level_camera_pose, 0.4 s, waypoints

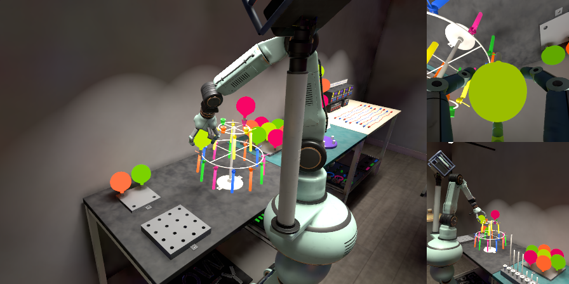R -32 485 1094, -15 89 44, -95 -24 18, 84, tips 0 -50 147, 44 24 146, -44 24 147. Base. Camera 1579, 2 42 91, 100 -4 0
R492621523485589544405476518084t500500500i500500500m500500500 B500500500

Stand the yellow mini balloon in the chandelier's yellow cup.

R521598530481588543403476508070t500509499i492495499m507495500
